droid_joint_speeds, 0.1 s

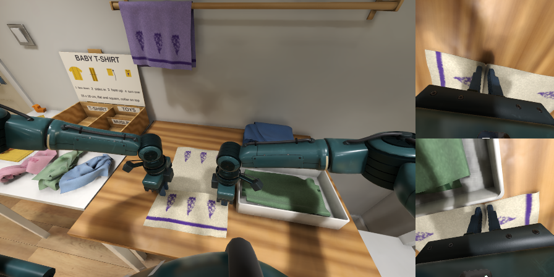R joints 83 12 -107 94 82 -73 -6, 403 7 794, 0 0 -100, -100 1 0, 14. L joints 92 50 -118 112 80 -64 -27, 401 225 794, 0 0 -100, 100 -1 0, 15. Torso joints 362. Base. Head 10 40. Camera 112 14 1300, 76 13 -64, 17 -99 0

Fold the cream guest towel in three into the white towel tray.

[0.00, 0.00, 0.00, 0.00, 0.00, 0.00, 0.00, 0.94, 0.00, 0.00, 0.00, 0.00, 0.00, 0.00, 0.00, 0.93, 0.000, 0.000, 0.000, 0.00, 0.00, 0.00]
